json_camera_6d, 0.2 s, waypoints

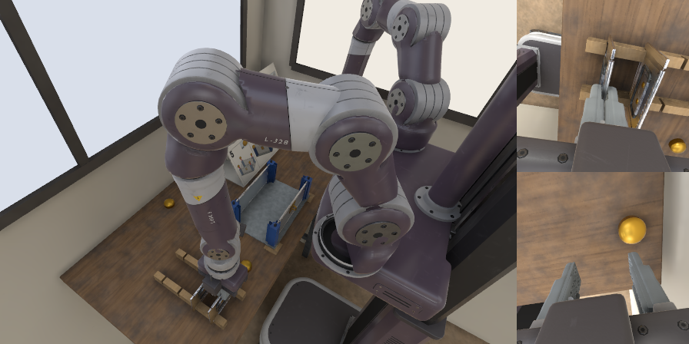R 290 -117 1142, -5 71 70, 53 -57 62, 58. L -79 274 667, -6 71 70, -85 -41 34, 5. Base. Camera 756, 5 -71 -70
{"right": {"position": [0.290, -0.117, 1.142], "rotation": [-0.846, -0.401, 0.351, 0.530, -0.574, 0.623], "gripper": 0.058}, "left": {"position": [-0.079, 0.274, 0.667], "rotation": [-0.529, 0.574, -0.625, -0.847, -0.405, 0.345], "gripper": 0.005}, "base": [0.000, 0.000, 0.000]}

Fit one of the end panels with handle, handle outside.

{"right": {"position": [0.290, -0.117, 1.142], "rotation": [-0.846, -0.401, 0.350, 0.531, -0.575, 0.623], "gripper": 0.058}, "left": {"position": [-0.078, 0.265, 0.660], "rotation": [-0.529, 0.574, -0.626, -0.847, -0.405, 0.344], "gripper": 0.000}, "base": [0.000, 0.000, 0.000]}
